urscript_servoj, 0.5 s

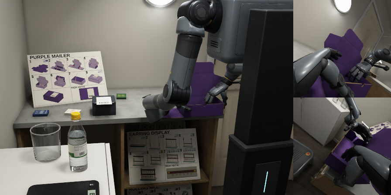R joints 11 40 -44 105 61 -60 -49, 416 -107 877, -1 -6 -100, 5 100 -6, 59, tips 17 8 123, 27 83 125, 6 83 124, -16 81 121. L joints -10 12 -4 79 120 -65 -50, 416 74 928, -4 -99 -15, -92 9 -37, 96, tips 17 19 118, 30 -113 120, 6 -113 121, -19 -113 117. Torso joints 847. Base. Camera -965 691 1457, 91 -26 -33, -27 -96 2
servoj([0.1917, 0.6980, -0.7724, 1.8290, 1.0587, -1.0418, -0.8512]) # right
rq_move(99) # right
set_thumb([0.017, 0.008, 0.123]) # right
set_index([0.027, 0.083, 0.125]) # right
set_middle([0.006, 0.083, 0.124]) # right
set_ring([-0.016, 0.081, 0.121]) # right
servoj([-0.1720, 0.2051, -0.0615, 1.3776, 2.0945, -1.1284, -0.8646]) # left
rq_move(0) # left
set_thumb([0.017, 0.019, 0.118]) # left
set_index([0.030, -0.113, 0.120]) # left
set_middle([0.006, -0.113, 0.121]) # left
set_ring([-0.019, -0.113, 0.117]) # left
set_torso([0.847])
set_base([0.000, 0.000, 0.0000])

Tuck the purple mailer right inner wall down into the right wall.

servoj([0.1963, 0.6870, -0.7718, 1.8201, 1.0688, -1.0346, -0.8587]) # right
rq_move(48) # right
set_thumb([0.017, -0.001, 0.123]) # right
set_index([0.028, 0.094, 0.124]) # right
set_middle([0.006, 0.093, 0.124]) # right
set_ring([-0.016, 0.094, 0.121]) # right
servoj([-0.1667, 0.2075, -0.0648, 1.3664, 2.0908, -1.1232, -0.8479]) # left
set_ring([-0.019, -0.112, 0.118]) # left
set_base([0.000, 0.000, -0.0005])
